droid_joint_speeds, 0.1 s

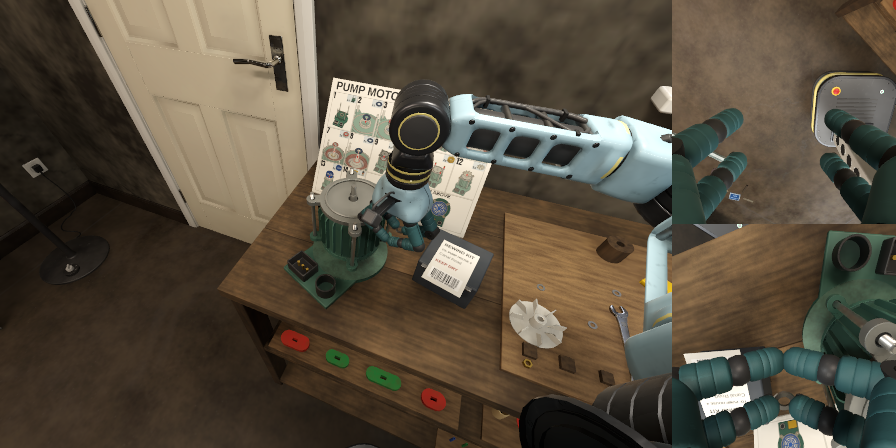R joints 96 61 -88 120 96 -95 28, 406 -216 170, -1 0 -100, 85 53 -1, 0, tips 19 -7 108, 19 7 108, -19 11 109, -19 -11 109. L joints 127 102 -99 128 -78 115 -60, 303 400 241, 0 0 -100, 0 -100 0, 56, tips 19 36 131, 19 -36 131, -19 -37 131, -19 36 131. Torso joints 618. Base. Head -18 47. Camera 128 -23 558, 65 -21 -73, -30 -95 0

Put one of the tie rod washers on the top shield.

[0.01, -0.47, 0.07, -0.29, 0.01, -0.05, -0.18, 1.00, 0.000, 0.000, 0.000, 0.000, 0.000, 0.000, 0.000, 0.000, 0.000, 0.000, 0.000, 0.000, 0.00, 0.00, 0.00, 0.00, 0.00, 0.00, 0.00, 0.50, 0.000, 0.000, 0.000, 0.000, 0.000, 0.000, 0.000, 0.000, 0.000, 0.000, 0.000, 0.000, 0.000, 0.000, 0.000, 0.00, 0.00, 0.00]
